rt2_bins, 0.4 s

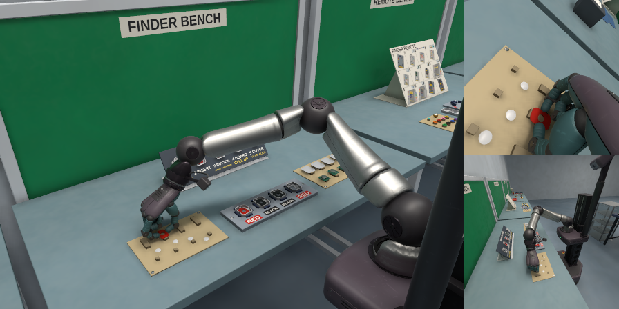R 492 389 6, 0 0 -100, -1 100 0, 8, tips 18 29 107, 18 63 108, 6 43 72, -10 40 64, -21 39 57. Base. Camera -222 682 625, 72 -53 -46, -60 -80 -1

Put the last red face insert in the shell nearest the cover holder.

0 125 106 149 128 128 128 255 128 129 128 128 127 128 128 128 124 128 128 126 128 129 126 128 128 128
